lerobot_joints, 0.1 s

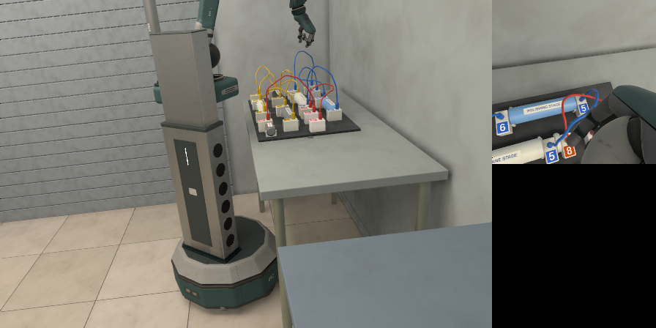R joints 41 6 108 53 64, 436 -274 1165, 29 46 -84, -10 -86 -51, 14, tips 16 26 125, 15 68 125, 6 43 75. Torso joints 685. Base. Camera -1233 -1172 1371, 72 57 -39, 58 -81 -10
{"j1.pos": 40.6, "j2.pos": 6.0, "j3.pos": 107.7, "j4.pos": 53.1, "j5.pos": 63.9, "grip.pos": 15, "thumb_x.pos": 15.7, "thumb_y.pos": 26.2, "thumb_z.pos": 124.8, "index_x.pos": 15.2, "index_y.pos": 67.9, "index_z.pos": 125.4, "middle_x.pos": 6.3, "middle_y.pos": 43.0, "middle_z.pos": 74.6, "t1.pos": 684.8, "forward.pos": 0.0, "left.pos": 0.0, "turn_left.pos": 0.0}

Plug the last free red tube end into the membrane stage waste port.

{"j1.pos": 37.3, "j2.pos": 18.8, "j3.pos": 90.0, "j4.pos": 73.1, "j5.pos": 70.7, "grip.pos": 15, "thumb_x.pos": 15.5, "thumb_y.pos": 26.3, "thumb_z.pos": 124.8, "index_x.pos": 15.3, "index_y.pos": 68.0, "index_z.pos": 125.8, "middle_x.pos": 6.3, "middle_y.pos": 43.0, "middle_z.pos": 74.7, "t1.pos": 684.8, "forward.pos": 0.0, "left.pos": 0.0, "turn_left.pos": 0.0}
